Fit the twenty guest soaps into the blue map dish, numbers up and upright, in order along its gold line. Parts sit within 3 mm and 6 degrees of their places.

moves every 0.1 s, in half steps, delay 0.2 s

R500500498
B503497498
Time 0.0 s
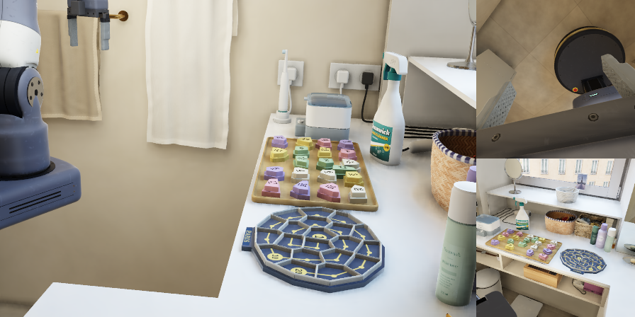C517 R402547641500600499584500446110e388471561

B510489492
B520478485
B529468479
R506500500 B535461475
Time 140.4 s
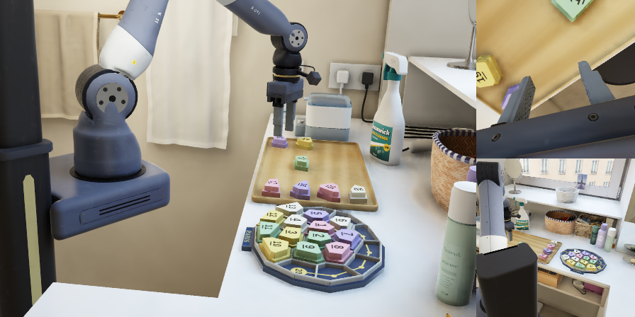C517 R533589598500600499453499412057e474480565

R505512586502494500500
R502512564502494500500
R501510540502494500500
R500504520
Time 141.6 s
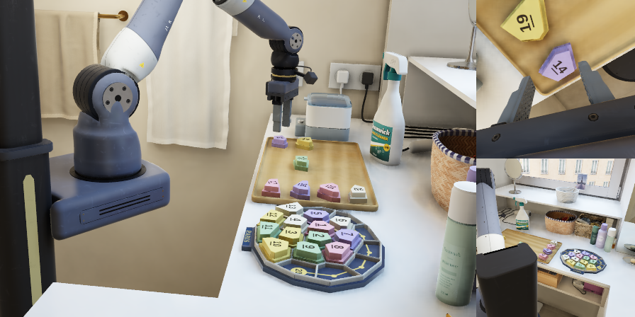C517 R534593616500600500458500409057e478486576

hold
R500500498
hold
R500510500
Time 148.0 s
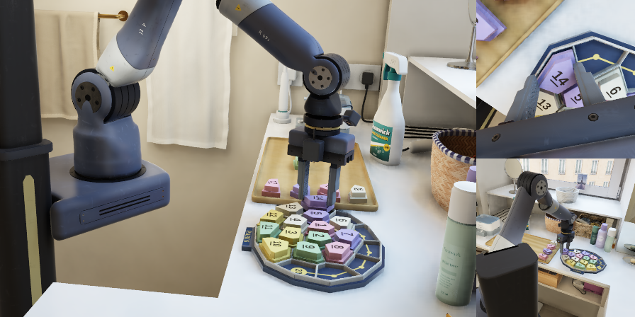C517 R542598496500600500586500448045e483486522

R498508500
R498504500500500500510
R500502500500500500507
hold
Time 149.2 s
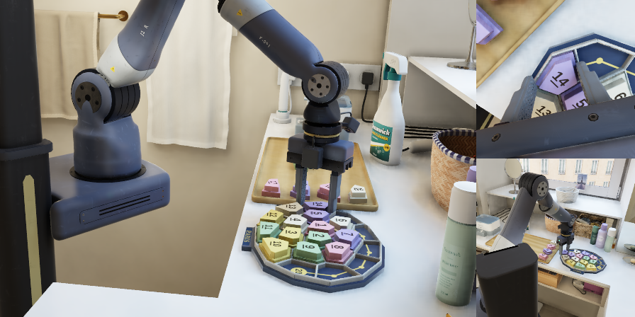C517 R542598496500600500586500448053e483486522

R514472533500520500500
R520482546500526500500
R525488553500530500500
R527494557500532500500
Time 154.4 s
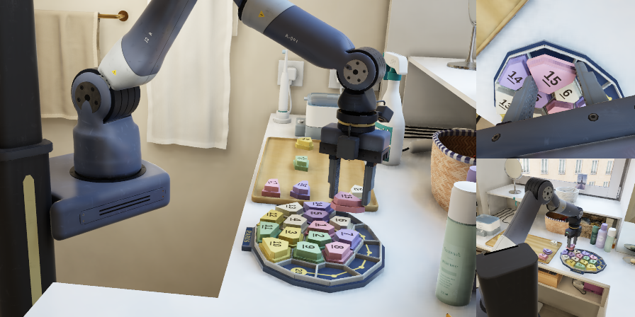C517 R555592487500600500587500450049e489492518

R498498502
hold
R498498502
hold
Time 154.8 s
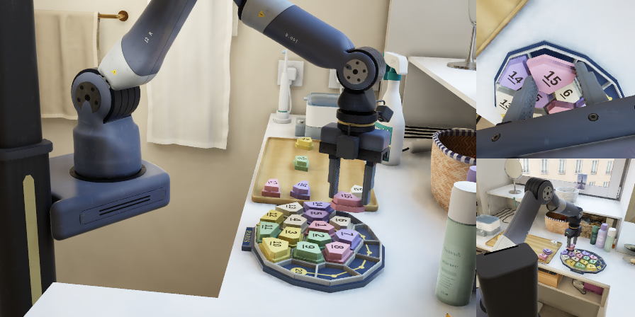C517 R555592487500600500587500450049e489492518

hold
R498512502
R499526504
R498528502
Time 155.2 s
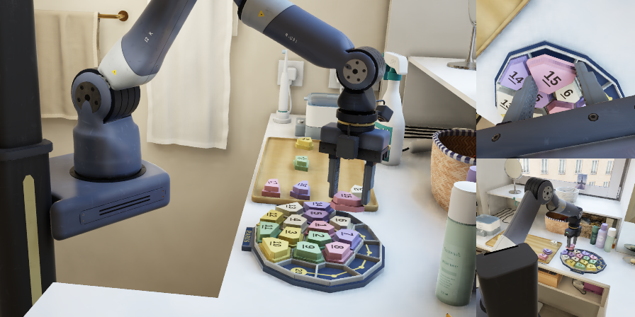C517 R555593487500600500587500450049e489492518

R498522500
R498516500
R498510502
R498506502
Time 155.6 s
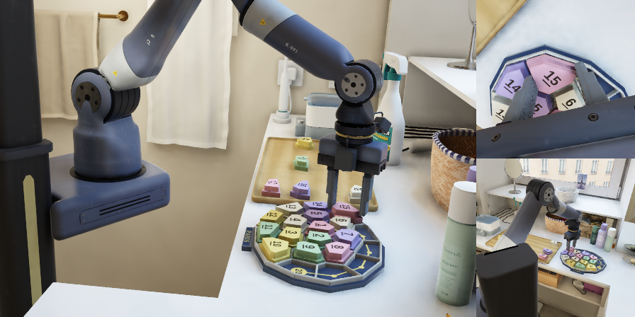C517 R555599487500600500587500450049e491494517

R498504502500500500510
R500502502500500500503
hold
R498500500
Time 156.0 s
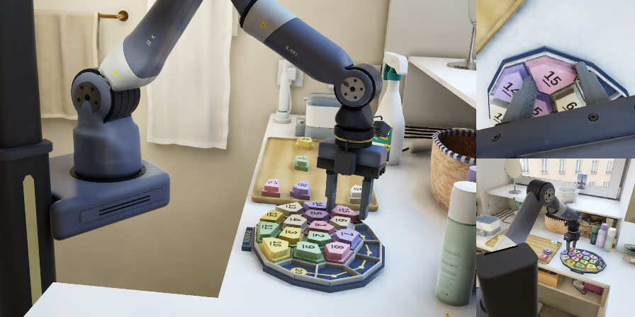C517 R555600487500600500587500450052e492494517

hold
hold
hold
hold
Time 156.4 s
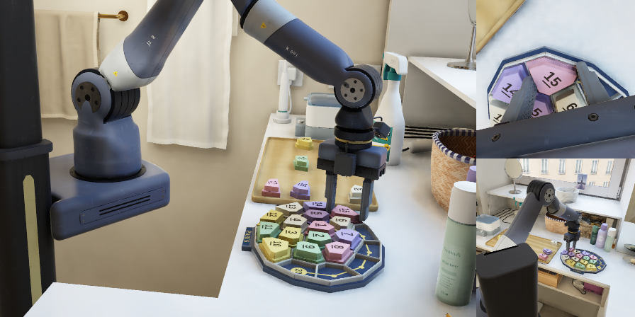C517 R555600487500600500587500450052e492494517

hold
R500478502
R499458504500500500489
R489454524500502500500
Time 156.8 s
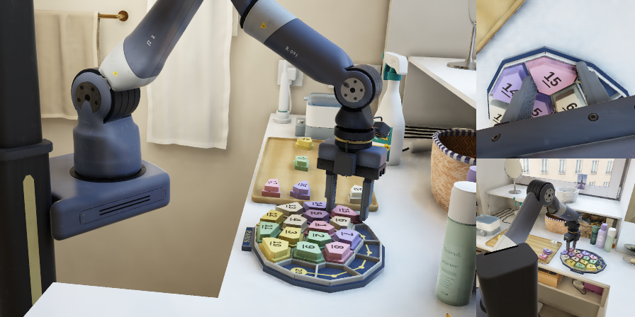C517 R555597488500600500587500450052e491494518

R479464545
R470476566
R464484581500502500500
R460492585
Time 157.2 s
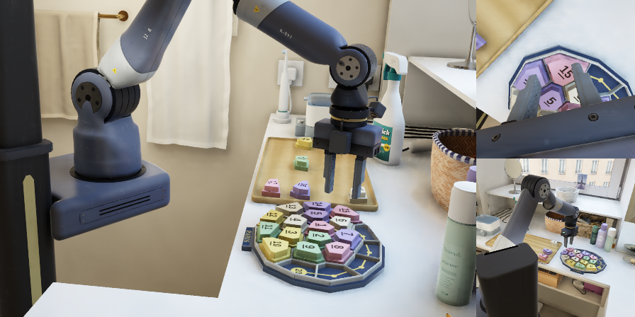C517 R550590498500600500586500449041e485487523

R460498587500502502500
R464506581500504502500
R467510573
R474512554
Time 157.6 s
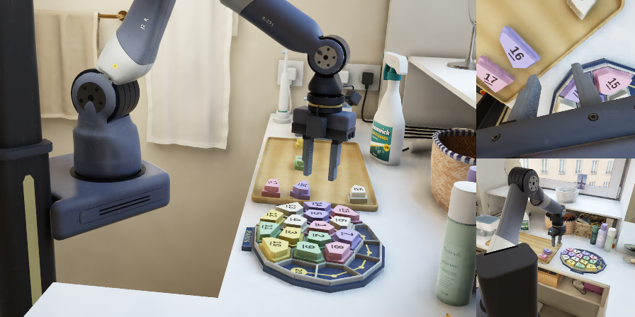C517 R543590514500600500585500447041e479481532

R484510534
R492508515502502500500
hold
hold
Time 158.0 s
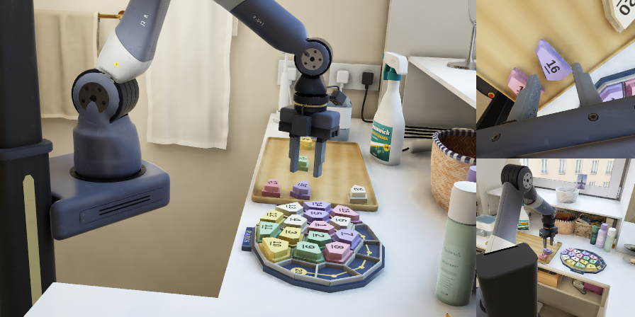C517 R539593522500600500584500446041e477479536

hold
hold
hold
hold
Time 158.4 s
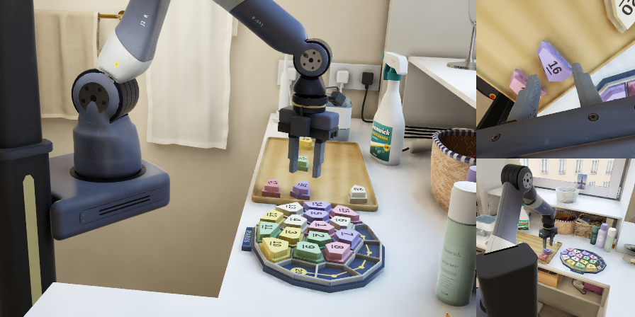C517 R539593522500600500584500446041e477479536

R500500500
hold
hold
R500518502
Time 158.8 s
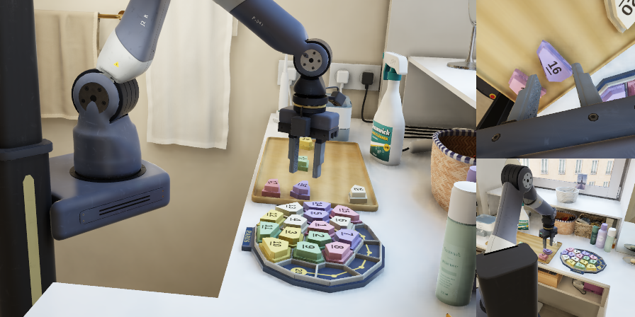C517 R539593522500600500584500446041e477479535

R498536502
R498538502
R498526502
R498514502
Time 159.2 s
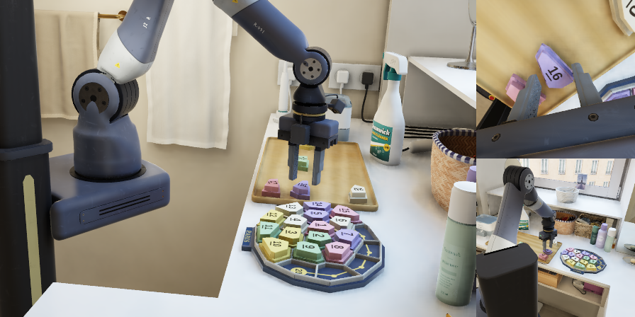C517 R539598523500600500584500446041e480481535

hold
hold
R500498500500500500485
hold
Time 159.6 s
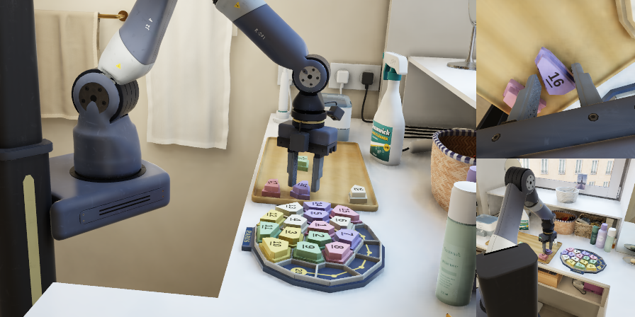C517 R539600523500600500584500446041e481482535

hold
hold
hold
hold
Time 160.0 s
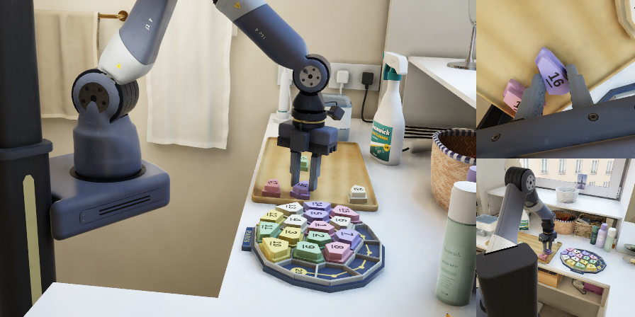C517 R539600523500600500584500446029e481482535

R500488500500500500496
R500474500
R498462500
R500458496
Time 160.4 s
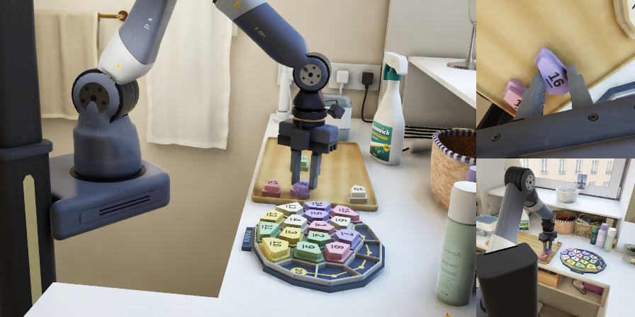C517 R539598523500600500584500446029e480481535

R509458475500496500500
R522462449500494500500
R531474426500492500500
R537484411498490500500
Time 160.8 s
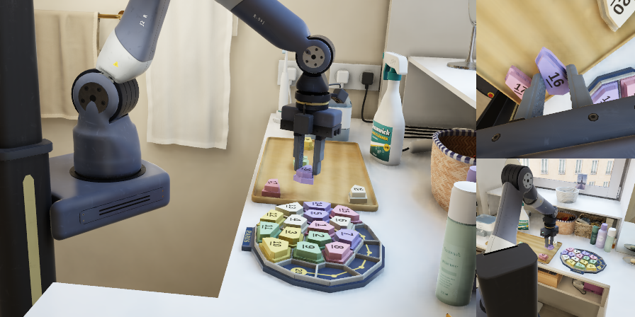C517 R542589517500600501586500448029e477480534

R539492405498488500500
R540498402500488500500
R540504402500488498500
R539508405498488498500
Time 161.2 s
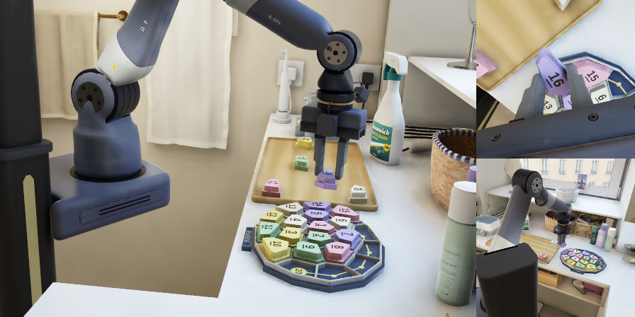C517 R551587495500600501590501457029e483485524

R536514413498490500500
R533520421498490500500
R525520441500490498500
R514514464500492498500
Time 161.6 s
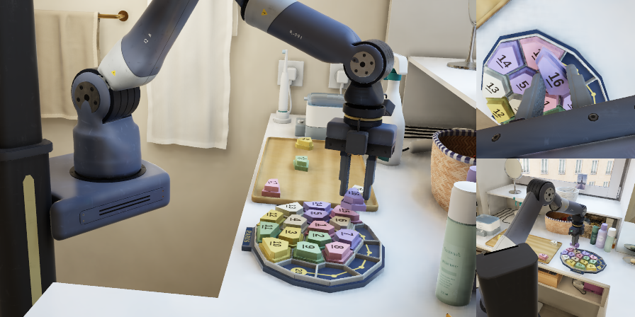C517 R558590478499600500593501463029e492495514

R506506483
R501502496
hold
hold
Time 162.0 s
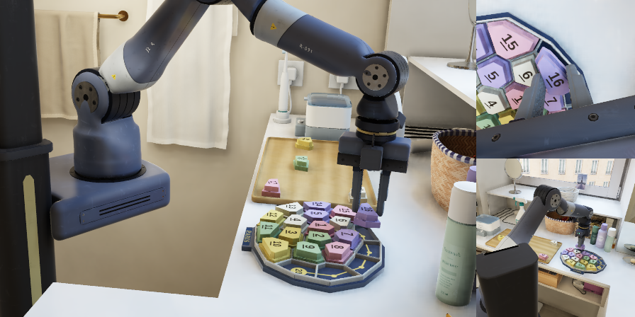C517 R561592473500600500594500467029e494499511

hold
hold
R498498502
hold
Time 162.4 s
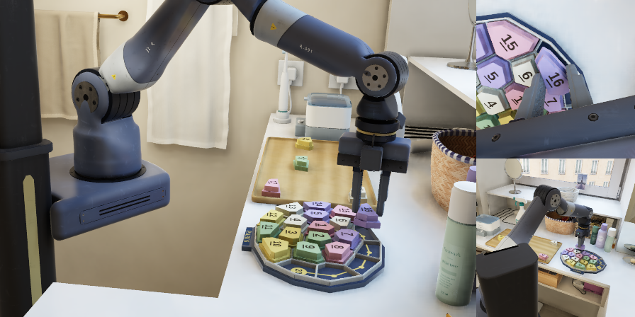C517 R560592473500600500594500467029e494499511

R498498502
hold
hold
R499512504
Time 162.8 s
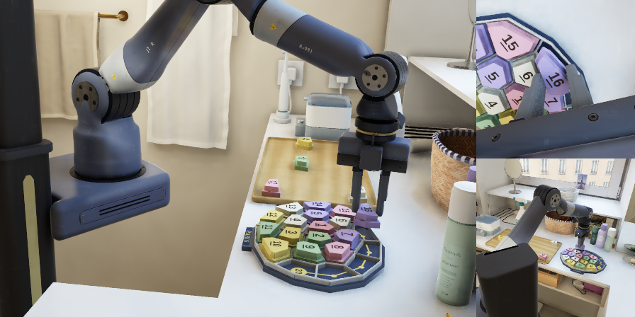C517 R560592473500600500594500467029e494499511

R497526504500498500500
R497528504
R498520502
R498514502
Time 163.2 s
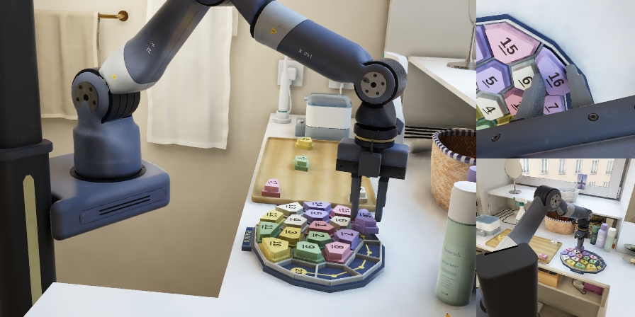C517 R560596474500600500595500468029e495500510

R500510500
R498510502
R500508504500500500510
R500506504500500500504
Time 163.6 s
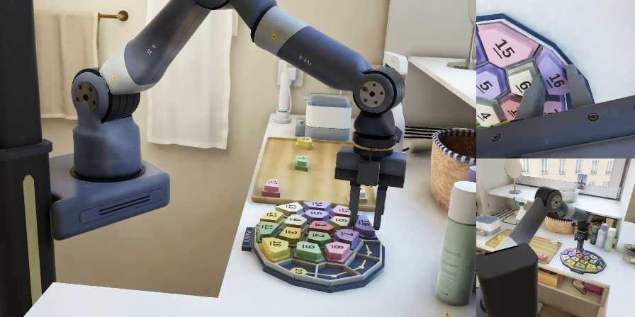C517 R560599473500600500595500468028e495501510

hold
hold
R498498500
hold
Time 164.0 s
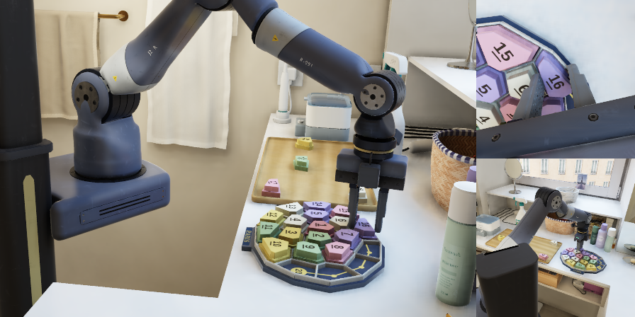C517 R560600474500600500595500468033e496502510

hold
hold
hold
R498478500
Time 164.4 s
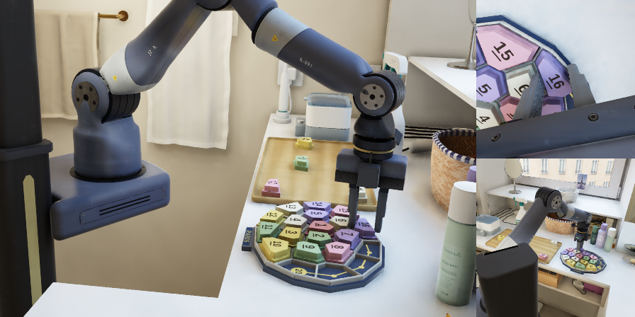C517 R560600474500600500595500468033e496501510

R497456504500502500530
R486452518500512500500
R474462535500522500500
R464470553500530500500
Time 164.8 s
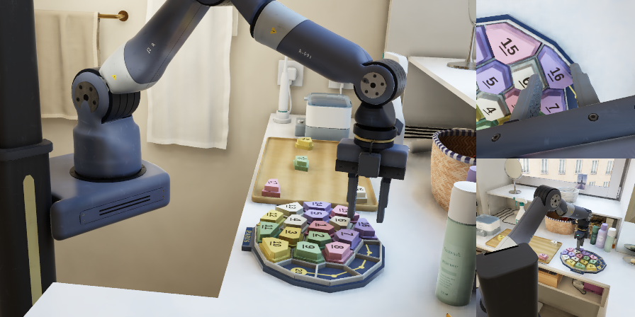C517 R558592476500600500592500462051e493498512

R455476564500536500500
R450484571500538500500
R448490571500540500500
R448494571500540500500
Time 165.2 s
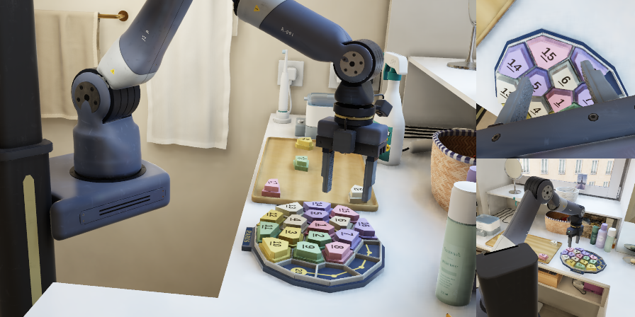C517 R549588490500600500579500439063e485488520

R450496571502538500500
R450498571502538500500
R450502571500538500500
R450506571500538500500
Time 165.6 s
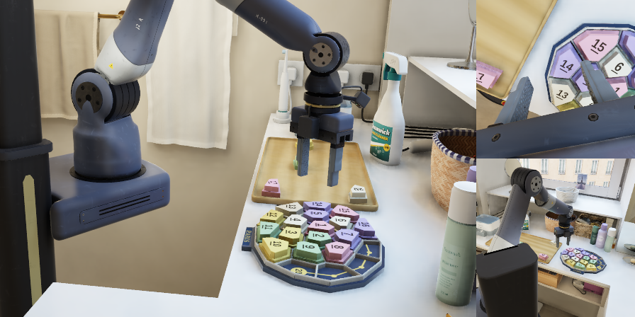C517 R539587503500600500561500421063e476480528

R452508568502538500500
R453512564502538502500
R459516557502536502500
R469516542500532500500
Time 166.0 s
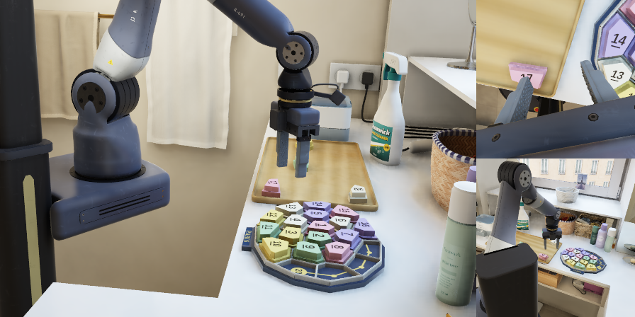C517 R528590519500600500532500405063e468475535

R481512527500524500500
R492508513502514500500
hold
hold
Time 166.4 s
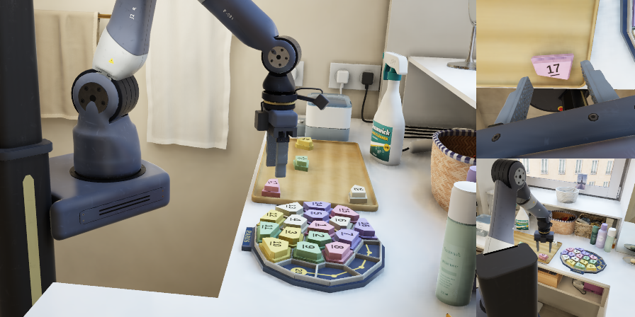C517 R524592524500600500518500402063e466474537

hold
hold
hold
R500500498
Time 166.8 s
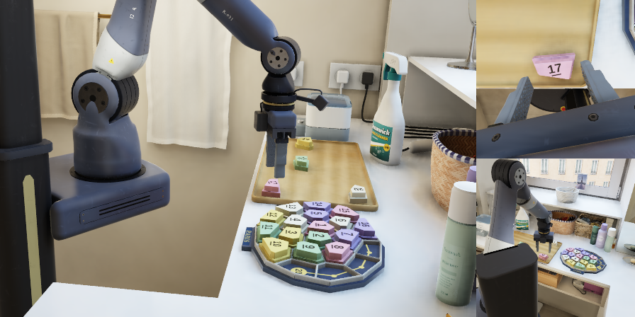C517 R524592524500600500518500402063e466475537

hold
hold
hold
R498518502
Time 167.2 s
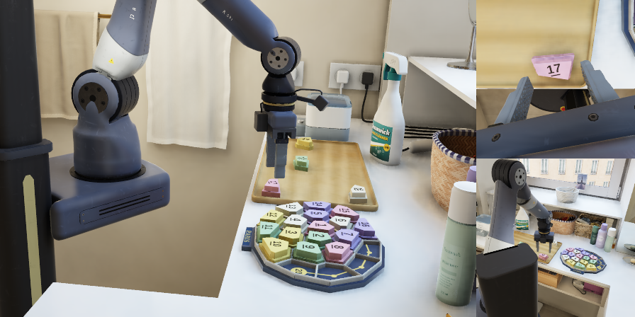C517 R524593524500600500518500402063e466475537

R496536502
R498538502
R500526500
R498514500
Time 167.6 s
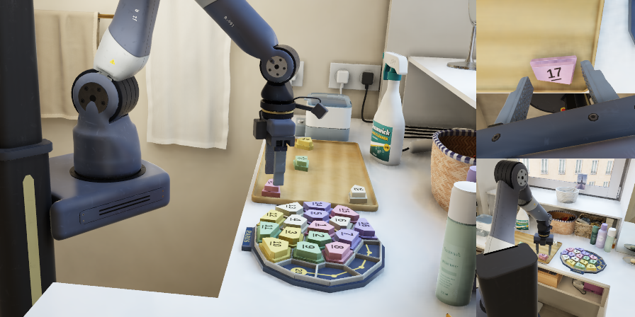C517 R524598524500600500518500402063e470476536

R498504500
hold
R500498500500500500485
hold
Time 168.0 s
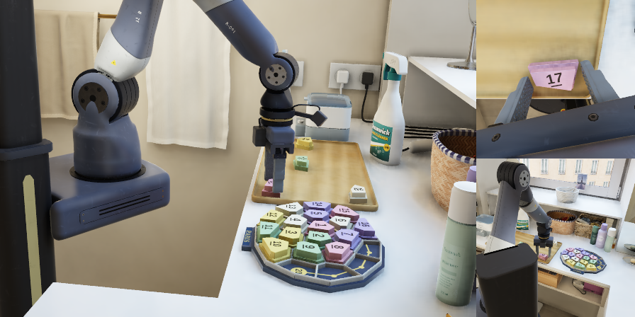C517 R524600524500600500518500402063e472477536

hold
hold
hold
R500500500500500500495
